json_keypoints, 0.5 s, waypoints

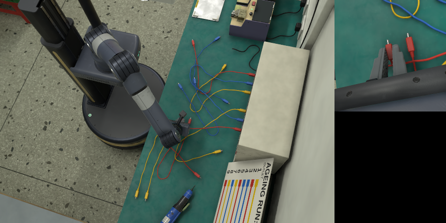R 496 -219 785, -4 62 -79, 100 6 -1, 11. Base. Camera 754 -693 2248, -21 32 -92, 95 30 -11
{"arm": {"points": [501.7, -292.9, 879.3, 480.9, -220.0, 785.1, 511.7, -218.1, 784.7]}, "base": [0.0, 0.0, 0.000]}

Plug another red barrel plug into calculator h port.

{"arm": {"points": [506.0, -311.9, 931.5, 526.8, -240.1, 837.0, 545.0, -248.5, 836.8]}}
